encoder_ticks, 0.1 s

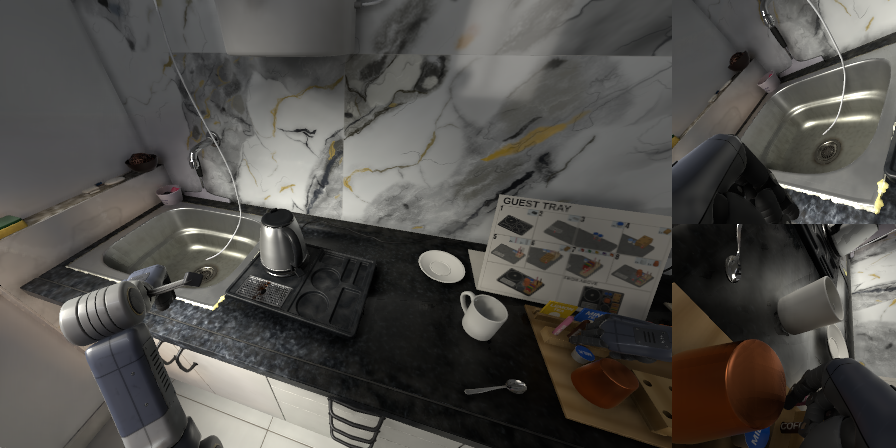R joints 91 69 -74 53 106 -83 -118, 401 -591 912, 35 -15 -92, 39 92 0, 40, tips 15 9 124, 15 85 125, 6 44 74, -10 40 67, -22 39 60. L joints 17 19 13 124 -5 -91 -2, 442 394 1007, 21 13 -97, -83 -50 -25, 0, tips 21 -44 80, 17 -48 125, 6 -44 74, -10 -40 66, -22 -39 60. Torso joints 597. Base. Camera 119 1 1473, 80 2 -60, 3 -100 0
3085,2833,1201,2655,3258,1102,701,40,15,9,124,15,85,125,6,44,74,-10,40,67,-22,39,60,2238,2269,2192,3459,1996,1008,2030,0,21,-44,80,17,-48,125,6,-44,74,-10,-40,66,-22,-39,60,597,0,0,2048

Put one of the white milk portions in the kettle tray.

3084,2828,1203,2649,3259,1100,688,35,15,14,124,15,80,125,6,43,73,-10,40,67,-21,39,60,2238,2269,2192,3459,1996,1008,2030,0,21,-44,80,17,-48,125,6,-44,74,-10,-40,67,-22,-39,60,597,0,0,2048
